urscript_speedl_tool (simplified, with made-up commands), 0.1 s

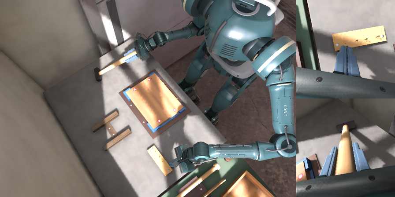R -167 1073 698, -86 46 -22, -23 5 97, 29. L 58 1107 137, -51 85 -12, -23 0 97, 1. Base. Camera 1185, -5 92 39, 100 5 0

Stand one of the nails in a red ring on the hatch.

right: speedl(in_tool([0.017, 0.033, -0.004, 0.14, -0.01, 0.46]), a=5)
right: rq_move(210)
left: speedl(in_tool([0.015, 0.094, 0.003, -0.07, 0.00, 0.11]), a=5)
left: rq_move(255)
set_base([0.000, 0.000, 0.00])
